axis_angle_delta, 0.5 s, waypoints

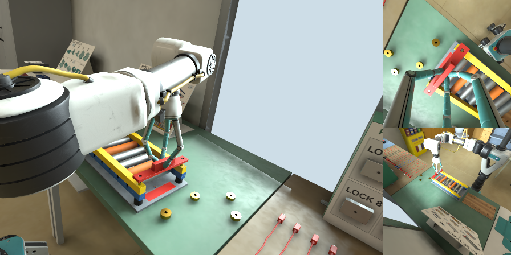R 497 -375 112, 2 0 -100, -28 96 -1, 7, tips 0 -17 199, 2 4 199, -7 4 198. Base. Camera 195 -814 453, 62 68 -38, 77 -61 16

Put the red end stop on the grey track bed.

position: 0.1 0.0 -1.2; gripper: 1.0; thumb: 0.0 2.3 -0.9; index: -1.3 -2.3 -1.1; middle: 0.8 -1.0 -0.4
base: 0.0 0.0 0.0
